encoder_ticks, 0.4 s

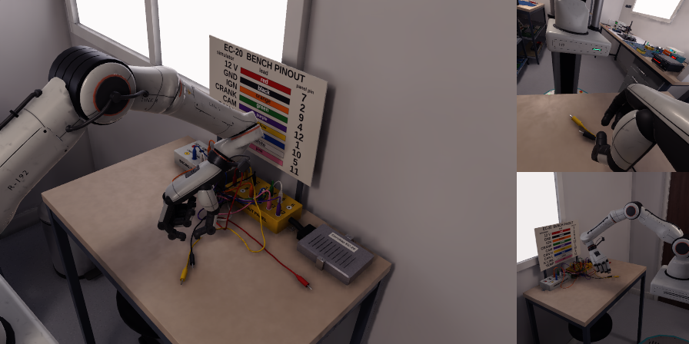R joints -1 53 74 -132 -113 79, 551 13 50, -19 -25 -95, -79 61 0, 4, tips 25 48 155, 25 86 157, 9 62 105, -14 57 94, -31 55 85. Torso joints 582. Base. Camera 57 -570 778, 65 51 -57, 65 -76 6
2038,2647,2891,542,758,2947,4,25,48,155,25,86,157,9,62,105,-14,57,94,-31,55,85,582,0,0,2048

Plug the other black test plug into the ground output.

2070,2650,2910,561,778,2929,1,25,50,155,25,83,157,8,62,105,-14,57,94,-30,55,85,582,0,0,2048
